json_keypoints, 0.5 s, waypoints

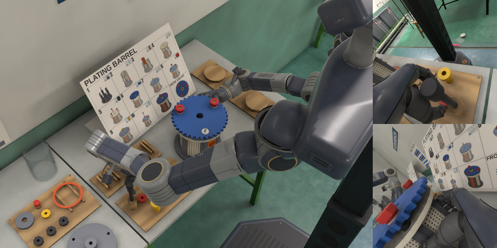R 457 -34 85, -39 91 -14, 92 39 0, 87, tips 15 -8 124, 21 94 126, 4 94 126, -13 94 122, -28 91 108. L 437 315 55, -9 11 -99, 77 64 0, 39, tips 15 -20 124, 24 -74 126, 7 -73 125, -10 -40 66, -21 -39 60. Base. Camera -102 819 1331, 37 -50 -78, -79 -61 2
{"right": {"points": [503.3, -143.6, 102.0, 407.8, -55.1, 85.0, 505.8, -13.4, 85.1], "thumb": [14.7, -7.8, 124.2], "index": [20.9, 93.7, 125.8], "middle": [3.7, 93.9, 126.0], "ring": [-12.7, 93.7, 122.0], "little": [-28.0, 91.5, 108.4]}, "left": {"points": [447.7, 302.4, 173.4, 459.6, 334.1, 54.6, 414.4, 296.4, 54.6], "thumb": [14.9, -19.9, 124.1], "index": [24.0, -74.0, 125.5], "middle": [6.6, -73.4, 125.0], "ring": [-9.8, -40.2, 66.3], "little": [-21.4, -38.8, 59.6]}, "base": [0.0, 0.0, 0.000]}

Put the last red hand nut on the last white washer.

{"right": {"points": [503.2, -143.2, 102.3, 414.2, -52.1, 85.0, 498.5, -16.0, 85.0], "thumb": [14.2, 21.4, 126.4], "index": [21.2, 74.8, 126.7], "middle": [3.3, 86.9, 125.8], "ring": [-12.0, 89.6, 122.0], "little": [-28.0, 91.8, 108.9]}, "left": {"points": [449.0, 302.6, 148.2, 460.5, 333.9, 29.2, 415.4, 296.2, 29.5], "thumb": [14.8, -19.8, 124.0], "index": [23.2, -73.7, 124.8], "middle": [6.6, -73.5, 125.0], "little": [-21.2, -38.7, 59.7]}, "base": [-1.1, 0.6, -0.001]}
